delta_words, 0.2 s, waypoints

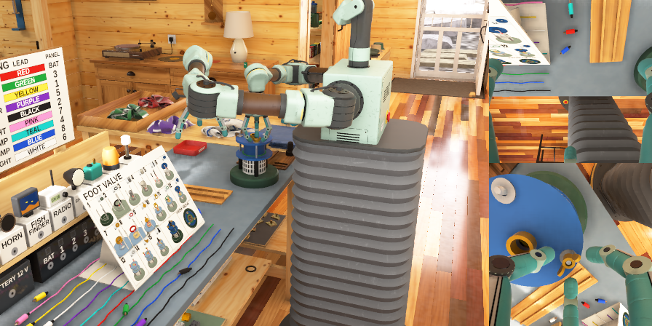R 39 620 1867, 0 100 0, -3 0 -100, 42, tips 0 -29 146, 25 15 146, -25 15 147. L -153 518 1631, 0 100 0, -13 0 99, 142, tips 0 88 144, 76 -44 143, -76 -44 143. Base. Camera 1601, 0 36 93, 100 1 0

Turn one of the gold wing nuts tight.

R away 2 ccw 37 open 1t500500500i500500500m500500500 L right 0i500500500m500500500 B500500500
